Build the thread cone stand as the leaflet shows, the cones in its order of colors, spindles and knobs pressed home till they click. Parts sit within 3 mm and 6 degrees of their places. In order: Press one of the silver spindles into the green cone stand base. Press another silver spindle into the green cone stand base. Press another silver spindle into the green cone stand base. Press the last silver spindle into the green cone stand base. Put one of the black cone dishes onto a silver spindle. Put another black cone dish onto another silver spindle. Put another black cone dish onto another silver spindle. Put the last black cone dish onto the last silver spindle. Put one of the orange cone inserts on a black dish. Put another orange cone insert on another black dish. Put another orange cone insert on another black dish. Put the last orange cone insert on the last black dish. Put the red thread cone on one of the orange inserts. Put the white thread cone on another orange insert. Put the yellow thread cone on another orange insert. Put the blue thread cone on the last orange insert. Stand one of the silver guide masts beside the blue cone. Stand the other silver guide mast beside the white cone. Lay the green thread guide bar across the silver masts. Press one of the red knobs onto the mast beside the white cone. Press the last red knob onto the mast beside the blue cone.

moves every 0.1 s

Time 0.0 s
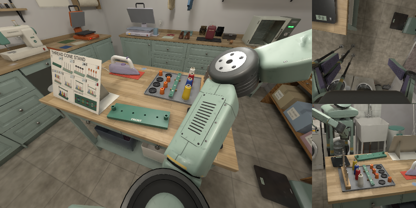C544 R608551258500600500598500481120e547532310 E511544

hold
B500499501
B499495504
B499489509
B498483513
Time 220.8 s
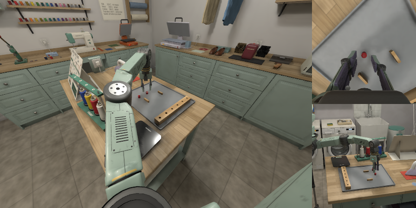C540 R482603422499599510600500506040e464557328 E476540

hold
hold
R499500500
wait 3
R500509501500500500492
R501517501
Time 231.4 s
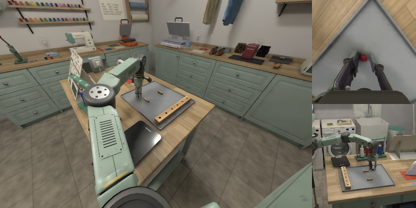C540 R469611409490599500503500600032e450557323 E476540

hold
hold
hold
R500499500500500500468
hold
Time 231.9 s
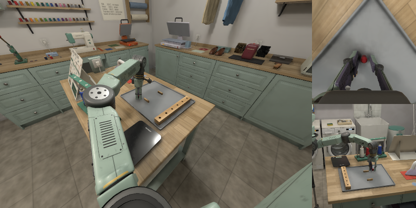C540 R468612409490599500503500600030e450558323 E476540

hold
hold
hold
hold
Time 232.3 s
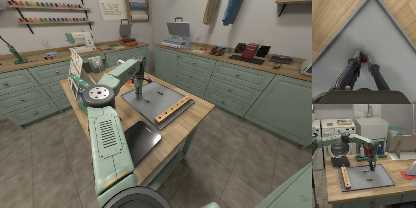C540 R468612409490599500503500600016e450558323 E476540

hold
hold
hold
hold
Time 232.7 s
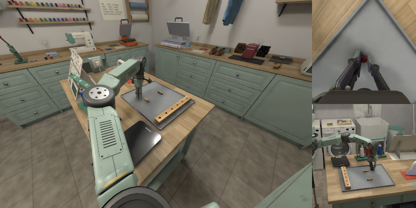C540 R468612409490599500503500600016e450558323 E476540

R501488498
R502475495
R505460489
R507453484
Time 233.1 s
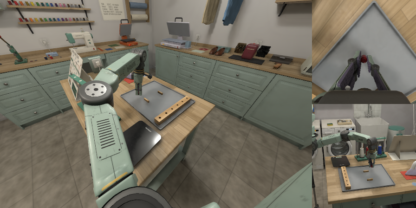C540 R470600406490599500503500600016e450553321 E476540

R509450481
R510452480500500500500
R508463483
R505474488
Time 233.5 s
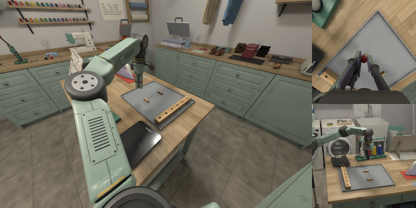C540 R473583399489599501503499600016e449543316 E476540

R503487493
R501495498
hold
hold
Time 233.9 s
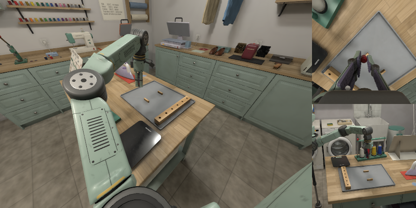C540 R473580398490599500503500600016e449541315 E476540

hold
B502504500
B504509500
B507516500
B509523500
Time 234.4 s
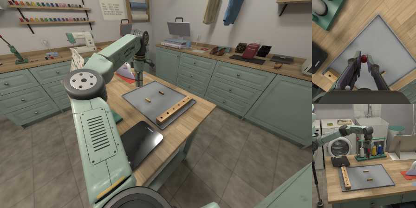C540 R474580398489599500503500600016e448541315 E476540

B512529499
B514534499
B516537499
B517540499
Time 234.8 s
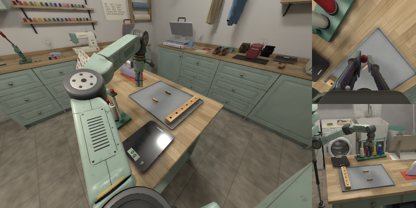C540 R473580398490599500503500600016e449541315 E476540

B518541499
B519543499
B518542499
B518542499
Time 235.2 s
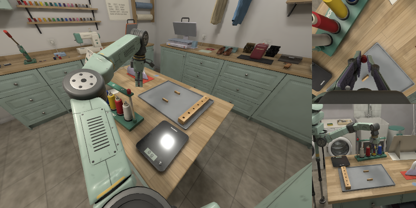C540 R473580398490599500503500600016e449541315 E476540

B517539499
B515536499
B513531499
B511525500
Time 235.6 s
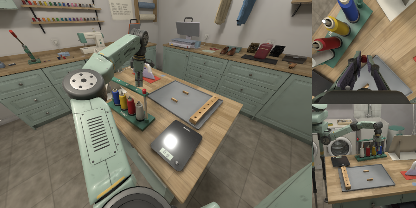C540 R474580398490599500503500600016e450541315 E476540

B508519500
B506514500
hold
hold
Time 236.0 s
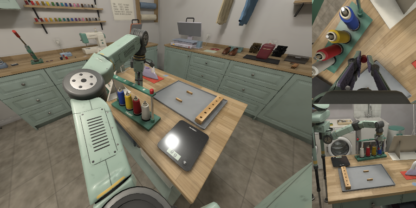C540 R474580398490599500503500600016e450541315 E476540

hold
hold
hold
hold
